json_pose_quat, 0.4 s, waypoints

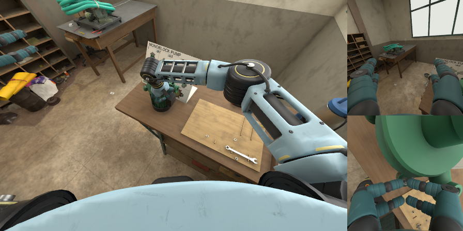R 554 14 192, 26 -16 -95, 53 -80 28, 4, tips 19 -10 110, 19 11 110, -19 8 109, -19 -9 109. L 477 426 527, 100 4 -7, 3 -99 -14, 112, tips 19 66 131, 19 -66 131, -19 -66 131, -19 66 131. Base. Camera 123 -3 674, 53 -4 -84, -8 -100 0
{"right": {"position": [0.554, 0.014, 0.192], "rotation": [0.117, 0.944, 0.292, 0.100], "gripper": 0.004, "thumb": [0.019, -0.010, 0.110], "index": [0.019, 0.011, 0.110], "middle": [-0.019, 0.008, 0.109], "ring": [-0.019, -0.009, 0.109]}, "left": {"position": [0.477, 0.426, 0.527], "rotation": [0.061, -0.731, 0.036, -0.679], "gripper": 0.112, "thumb": [0.019, 0.066, 0.131], "index": [0.019, -0.066, 0.131], "middle": [-0.019, -0.066, 0.131], "ring": [-0.019, 0.066, 0.131]}, "base": [0.000, 0.000, 0.000]}

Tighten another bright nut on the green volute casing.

{"right": {"position": [0.553, 0.015, 0.192], "rotation": [0.114, 0.954, 0.257, 0.105], "gripper": 0.000, "thumb": [0.019, 0.002, 0.100], "index": [0.019, -0.007, 0.093], "middle": [-0.019, -0.008, 0.095], "ring": [-0.019, 0.008, 0.095]}, "left": {"rotation": [0.061, -0.731, 0.036, -0.678]}}
